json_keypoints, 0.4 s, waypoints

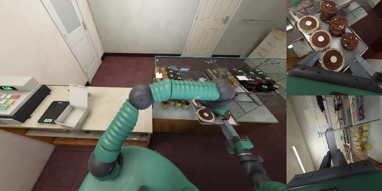R 504 -321 1154, 92 38 -13, -12 -5 -99, 25. L 528 -215 1192, 31 -25 -92, -45 -89 9, 110. Base. Head 25 52. Camera 104 27 1711, 56 26 -79, 42 -91 0
{"right": {"points": [394.5, -366.1, 1170.4, 507.1, -319.5, 1176.4, 501.6, -321.8, 1132.2]}, "left": {"points": [490.1, -184.6, 1301.4, 498.3, -272.5, 1197.3, 557.0, -157.1, 1185.7]}, "base": [0.0, 0.0, 0.000], "head": [0.428, 0.902]}

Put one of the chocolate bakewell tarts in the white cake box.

{"right": {"points": [392.7, -365.7, 1171.0, 504.2, -320.4, 1166.6, 502.0, -321.3, 1146.8]}, "left": {"points": [484.6, -184.7, 1265.8, 496.7, -274.7, 1164.0, 555.5, -159.4, 1152.0]}, "head": [0.425, 0.899]}
